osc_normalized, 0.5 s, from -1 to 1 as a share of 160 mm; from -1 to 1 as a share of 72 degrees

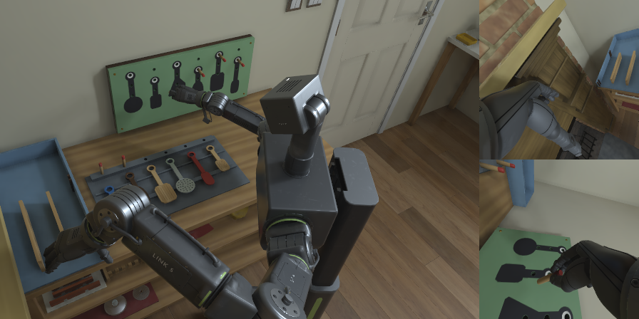R 413 -625 254, 47 -78 -42, 87 32 39, 3, tips 13 31 104, 20 44 105, 5 49 105, -8 34 48, -18 33 43. L 505 290 547, 0 0 -100, -100 0 0, 81, tips 13 10 103, 18 -89 104, 3 -90 105, -11 -90 102, -24 -88 86. Base. Camera 281 711 1276, -8 -70 -71, -99 1 10

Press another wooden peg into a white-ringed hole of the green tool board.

[-0.140, -0.286, 0.213, -0.203, -0.119, -0.001, 1.00, 0.000, 0.000, 0.000, 0.000, 0.000, 0.000, 0.000, 0.000, 0.000, -0.003, 0.006, -0.007, -0.002, 0.006, 0.000, 0.001, -0.002, 0.000, 0.000, 0.000, 0.000, -1.00, 0.000, 0.000, 0.000, 0.000, 0.000, 0.000, 0.000, 0.000, 0.000, 0.000, 0.000, 0.000, 0.000, 0.000, 0.000, 0.000, 0.000, 0.000]
